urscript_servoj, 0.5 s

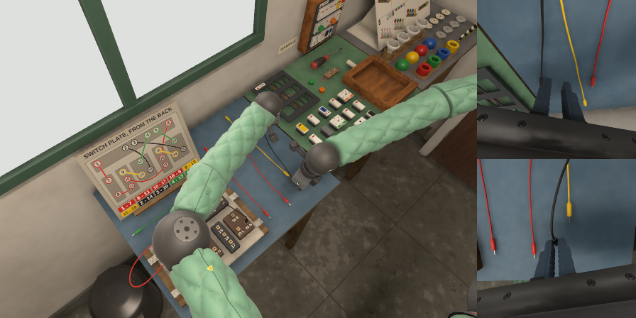R joints 113 57 -122 130 -103 66 65, 636 -240 59, 24 3 -97, 17 -99 1, 7. L joints 97 -2 -106 71 -92 63 -136, 878 -295 64, 29 -17 -94, 51 86 0, 17. Torso joints 581. Base. Camera 394 245 1028, 38 -35 -86, -66 -75 2
servoj([1.9746, 0.9861, -2.1377, 2.2713, -1.7906, 1.1550, 1.1361]) # right
rq_move(238) # right
servoj([1.6992, -0.0275, -1.8462, 1.2357, -1.6026, 1.0939, -2.3743]) # left
rq_move(215) # left
set_torso([0.581])
set_base([0.000, 0.000, 0.0000])

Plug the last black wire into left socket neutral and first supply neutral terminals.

servoj([1.8099, 0.9904, -2.1185, 2.4174, -2.5657, 1.0605, 1.5126]) # right
rq_move(254) # right
servoj([1.6839, -0.0872, -1.8467, 1.1703, -1.6112, 1.0834, -2.3733]) # left
set_base([0.000, 0.000, -0.0002])
